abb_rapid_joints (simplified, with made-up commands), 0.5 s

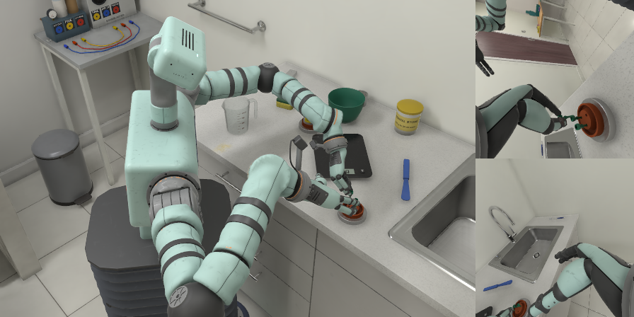R joints 12 102 28 143 -122 81 -62, 395 -243 296, 49 68 -54, 65 -70 -30, 81, tips 13 -10 103, 18 89 104, 3 90 105. L joints 76 43 -66 98 107 -45 -53, 504 -39 91, 50 -31 -81, 42 90 -9, 0, tips 14 -31 105, 14 -49 105, 5 -36 58. Torso joints 265. Base. Camera 127 -990 1031, 6 77 -64, 99 -11 -4
T_ROB_R: MoveAbsJ [12.2,101.5,27.6,142.7,-122.0,80.6,-61.8], v10, fine, tool0;
T_ROB_R: g_MoveTo 80.6;
T_ROB_R: Set_thumb [12.6,-10.3,103.3];
T_ROB_R: Set_index [17.8,89.0,104.3];
T_ROB_R: Set_middle [3.4,89.6,105.3];
T_ROB_L: MoveAbsJ [76.3,43.4,-66.2,98.2,106.6,-44.7,-52.5], v10, fine, tool0;
T_ROB_L: g_MoveTo 0.0;
T_ROB_L: Set_thumb [14.1,-30.6,104.6];
T_ROB_L: Set_index [13.6,-49.4,105.2];
T_ROB_L: Set_middle [5.3,-36.5,57.5];
Set_torso [265.0];
Set_base [0.0,0.0,0.0];

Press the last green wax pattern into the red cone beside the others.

T_ROB_R: MoveAbsJ [12.2,101.6,27.4,142.8,-122.0,80.4,-61.6], v10, fine, tool0;
T_ROB_L: MoveAbsJ [76.9,42.6,-70.0,98.8,99.5,-42.8,-50.0], v50, fine, tool0;
T_ROB_L: g_MoveTo 0.4;
T_ROB_L: Set_thumb [14.6,-35.4,103.3];
T_ROB_L: Set_index [14.2,-45.1,104.0];
T_ROB_L: Set_middle [5.2,-36.4,58.1];
Set_base [0.1,-0.1,0.0];
